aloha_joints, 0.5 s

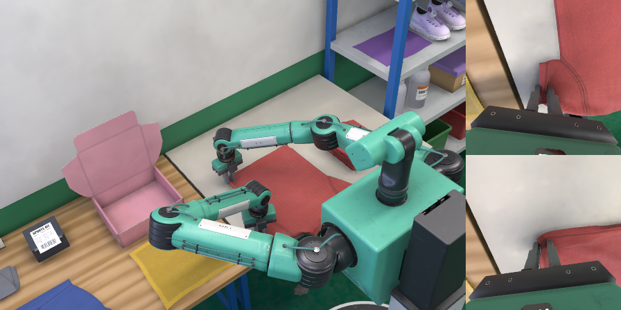R joints 85 -12 -102 36 -84 79 -133, 724 103 795, 1 0 -100, 1 -100 0, 16. L joints 100 42 -120 126 82 -66 61, 439 168 794, 0 -1 -100, -39 -92 1, 16. Torso joints 548. Base. Camera -503 780 2243, 63 -36 -69, -57 -82 -9
[1.746, 0.729, -2.093, 2.196, 1.429, -1.160, 1.065, 0.14, 1.485, -0.202, -1.782, 0.620, -1.470, 1.384, -2.325, 0.15, 0.548, 0.000, 0.000, 0.000]

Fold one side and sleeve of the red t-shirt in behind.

[1.739, 0.709, -2.089, 2.195, 1.428, -1.162, 1.084, 0.06, 1.486, -0.180, -1.782, 0.645, -1.471, 1.380, -2.321, 0.06, 0.548, 0.000, 0.000, 0.000]
